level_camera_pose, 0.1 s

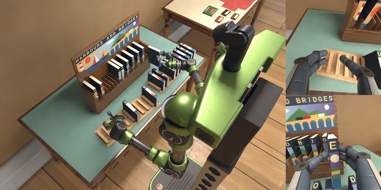R 123 1230 1271, -72 3 70, 70 1 72, 18, tips 0 -17 144, 12 18 146, -12 18 146. L -209 1292 756, -55 71 44, 63 0 78, 30, tips 0 25 146, 12 -23 147, -12 -23 147. Base. Camera 1480, 0 80 60, 100 0 0
R531808568428503570570501572018t500500500i500500500m500500500 L448823439445571544563500578030t500500500i500500500m500500500 B500500500

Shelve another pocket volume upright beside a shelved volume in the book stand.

R529810570428496570570501572003t500520491i500483494m500483494 Lm500501500
